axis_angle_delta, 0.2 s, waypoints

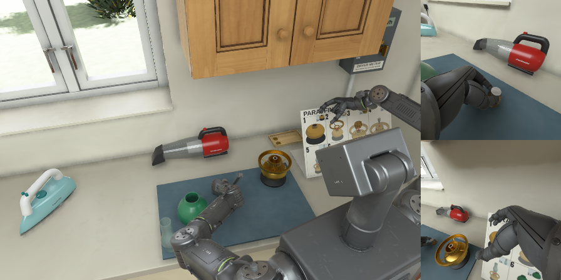R 571 -413 306, 12 69 -71, 98 -18 -1, 67, tips 12 0 104, 20 79 106, 5 79 105, -8 34 55, -18 33 50. L 659 0 46, 49 -58 -66, -77 -64 0, 4, tips 13 -29 104, 13 -53 105, 6 -37 58, -8 -34 52, -18 -33 48. Base. Camera -164 398 1030, 71 -30 -63, -43 -90 -5

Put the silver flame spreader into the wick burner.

right position: 0.0 0.0 0.0; thumb: 0.0 0.0 0.0; index: 0.0 0.0 0.0; middle: 0.0 0.1 0.0; ring: 0.0 0.0 0.0; little: 0.0 0.0 0.0
left position: 0.0 -0.1 1.2; gripper: 0.0; thumb: 0.1 -0.8 -0.2; index: 0.1 0.8 -0.2; middle: 0.0 0.0 -0.3; ring: 0.0 0.0 -0.1; little: 0.0 0.0 -0.2
base: 0.0 0.0 0.0
